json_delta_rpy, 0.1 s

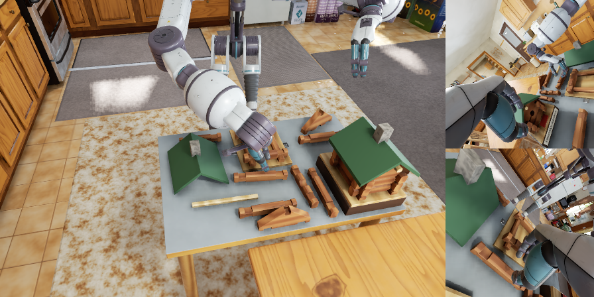R 761 87 76, 4 36 -93, -99 -9 -8, 32, tips 21 31 154, 30 84 155, 6 84 155. L 554 398 312, 32 13 -94, -88 40 -25, 36, tips 21 -29 154, 30 -86 154, 6 -86 154. Base. Camera 1473 -38 823, -72 -2 -69, -2 100 0

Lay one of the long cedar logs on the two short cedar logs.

{"right": {"position": {"x": 3.5, "y": -0.4, "z": -4.1}, "rotation": {"roll": -0.3, "pitch": 0.1, "yaw": -0.4}}}
